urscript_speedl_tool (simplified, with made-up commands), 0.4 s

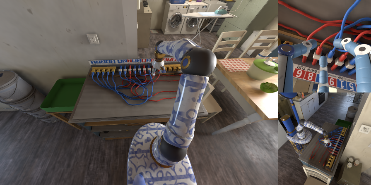R 147 527 617, 5 97 23, -99 2 15, 38, tips 0 -26 147, 24 15 147, -25 11 147. Base. Head -4 53. Camera 651, 0 80 60, 100 0 0

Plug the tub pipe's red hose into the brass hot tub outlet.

speedl(in_tool([0.144, -0.186, -0.059, 0.24, 0.01, 1.03]), a=5)
rq_move(190)
set_thumb([0.000, 0.000, 0.000])
set_index([0.000, 0.000, 0.000])
set_middle([0.000, 0.000, 0.000])
set_base([0.000, 0.000, 0.000])
set_head([0.00, 0.00])
